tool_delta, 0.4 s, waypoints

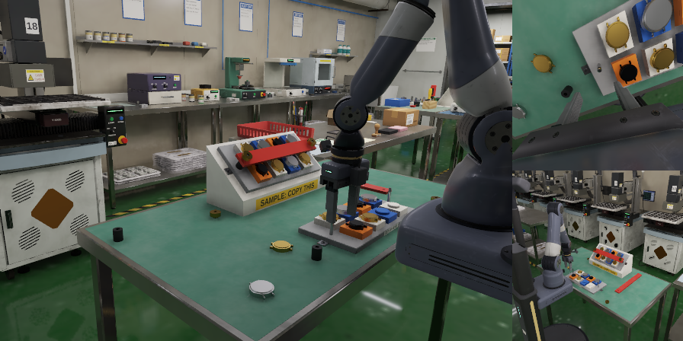R 200 322 824, 0 100 0, 77 -1 64, 62. Base. Camera 404, 1 27 96, 100 -3 0

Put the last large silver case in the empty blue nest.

R482338500501500514500 B500500500
